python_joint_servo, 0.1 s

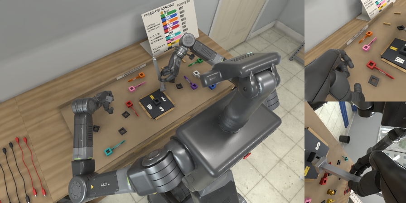R joints 44 36 -34 95 111 -89 -129, 428 -90 206, 34 71 -61, -90 43 0, 11, tips 16 34 124, 23 60 125, 6 59 126, -10 43 56, -22 42 50. L joints 33 47 -26 106 74 -72 10, 452 192 154, -19 -33 -93, -87 50 0, 24, tips 16 -20 106, 17 -75 108, 6 -43 74, -10 -40 66, -21 -39 59. Torso joints 340. Base. Camera -76 328 1004, 43 -31 -85, -57 -82 1
right.servo_j([0.767, 0.630, -0.595, 1.662, 1.929, -1.548, -2.245])
right.gripper.move(0.011)
right.move_thumb(0.016, 0.034, 0.124)
right.move_index(0.023, 0.060, 0.125)
right.move_middle(0.006, 0.059, 0.126)
right.move_ring(-0.010, 0.043, 0.056)
right.move_little(-0.022, 0.042, 0.050)
left.servo_j([0.568, 0.813, -0.455, 1.848, 1.299, -1.257, 0.169])
left.gripper.move(0.024)
left.move_thumb(0.016, -0.020, 0.106)
left.move_index(0.017, -0.075, 0.108)
left.move_middle(0.006, -0.043, 0.074)
left.move_ring(-0.010, -0.040, 0.066)
left.move_little(-0.021, -0.039, 0.059)
torso.move(0.340)
base.move(0.000, 0.000, 0.000)

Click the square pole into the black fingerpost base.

right.servo_j([0.788, 0.525, -0.619, 1.517, 2.015, -1.717, -2.503])
right.gripper.move(0.000)
right.move_thumb(0.017, 0.055, 0.116)
right.move_index(0.022, 0.051, 0.121)
right.move_middle(0.006, 0.048, 0.121)
right.move_ring(-0.010, 0.042, 0.056)
right.move_little(-0.021, 0.041, 0.051)
left.move_little(-0.021, -0.039, 0.060)
